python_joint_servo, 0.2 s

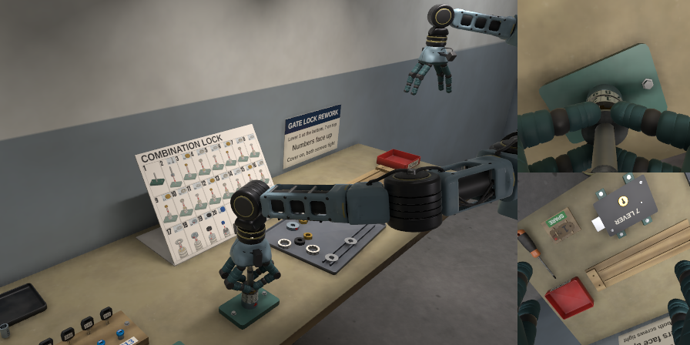R joints 146 33 -125 82 133 -99 -26, 472 -197 379, 0 0 -100, 44 90 0, 112, tips 19 -66 131, 19 66 131, -19 66 131, -19 -66 131. L joints 87 81 -100 63 -84 77 -131, 420 625 52, 1 0 -100, -38 -93 -1, 6, tips 19 12 108, 19 -10 107, -19 -11 109, -19 8 105. Torso joints 657. Base. Camera -143 1153 660, 66 -64 -39, -69 -72 2
right.servo_j([2.540, 0.575, -2.173, 1.427, 2.324, -1.719, -0.450])
right.gripper.move(0.112)
right.move_thumb(0.019, -0.066, 0.131)
right.move_index(0.019, 0.066, 0.131)
right.move_middle(-0.019, 0.066, 0.131)
right.move_ring(-0.019, -0.066, 0.131)
left.servo_j([1.510, 1.406, -1.746, 1.094, -1.472, 1.345, -2.279])
left.gripper.move(0.006)
left.move_thumb(0.019, 0.012, 0.108)
left.move_index(0.019, -0.010, 0.107)
left.move_middle(-0.019, -0.011, 0.109)
left.move_ring(-0.019, 0.008, 0.105)
torso.move(0.657)
base.move(0.000, 0.000, 0.000)

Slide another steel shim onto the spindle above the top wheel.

right.servo_j([2.541, 0.577, -2.173, 1.429, 2.324, -1.719, -0.450])
left.servo_j([1.493, 1.408, -1.751, 1.099, -1.465, 1.323, -2.277])
left.gripper.move(0.000)
left.move_thumb(0.019, 0.009, 0.106)
left.move_index(0.019, -0.006, 0.105)
left.move_middle(-0.019, -0.005, 0.105)
